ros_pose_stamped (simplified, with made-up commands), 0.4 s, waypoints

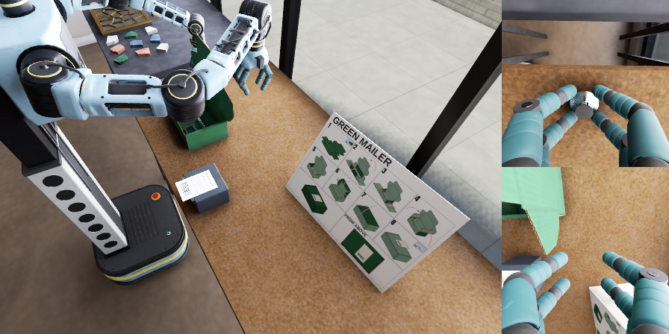R 573 -190 1038, -4 0 -100, 100 0 -4, 40, tips 18 -28 131, 19 28 131, -19 28 131, -19 -28 131. L 558 302 795, 0 0 -100, 100 7 0, 18, tips 19 16 131, 19 -18 131, -19 -18 132, -19 15 132. Base. Camera 224 -892 1629, 27 55 -79, 90 -44 -1
right_pose: {position: {x: 0.5733, y: -0.1896, z: 1.0381}, orientation: {x: -0.708, y: -0.706, z: 0.012, w: 0.013}}
right_gripper: {position: 0.0399}
right_thumb: {thumb_x: 0.0184, thumb_y: -0.0281, thumb_z: 0.1310}
right_index: {index_x: 0.0186, index_y: 0.0281, index_z: 0.1315}
right_middle: {middle_x: -0.0186, middle_y: 0.0278, middle_z: 0.1312}
right_ring: {ring_x: -0.0186, ring_y: -0.0280, ring_z: 0.1313}
left_pose: {position: {x: 0.5581, y: 0.3021, z: 0.7954}, orientation: {x: -0.680, y: -0.733, z: 0.000, w: 0.000}}
left_gripper: {position: 0.0175}
left_thumb: {thumb_x: 0.0187, thumb_y: 0.0158, thumb_z: 0.1310}
left_index: {index_x: 0.0186, index_y: -0.0179, index_z: 0.1314}
left_middle: {middle_x: -0.0186, middle_y: -0.0175, middle_z: 0.1315}
left_ring: {ring_x: -0.0186, ring_y: 0.0152, ring_z: 0.1316}
base: {forward: 0.0000, left: 0.0000, turn_left: 0.000}

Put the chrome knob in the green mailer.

right_pose: {position: {x: 0.5736, y: -0.1893, z: 1.0380}, orientation: {x: -0.708, y: -0.706, z: 0.012, w: 0.013}}
right_gripper: {position: 0.0400}
right_index: {index_x: 0.0186, index_y: 0.0282, index_z: 0.1314}
right_middle: {middle_x: -0.0186, middle_y: 0.0283, middle_z: 0.1311}
right_ring: {ring_x: -0.0186, ring_y: -0.0281, ring_z: 0.1312}
left_pose: {position: {x: 0.5575, y: 0.3021, z: 0.7937}, orientation: {x: -0.684, y: -0.730, z: -0.001, w: 0.001}}
left_gripper: {position: 0.0000}
left_thumb: {thumb_x: 0.0188, thumb_y: 0.0014, thumb_z: 0.1259}
left_index: {index_x: 0.0186, index_y: 0.0029, index_z: 0.1230}
left_middle: {middle_x: -0.0186, middle_y: 0.0034, middle_z: 0.1226}
left_ring: {ring_x: -0.0186, ring_y: -0.0040, ring_z: 0.1226}
base: {forward: 0.0001, left: -0.0002, turn_left: 0.000}
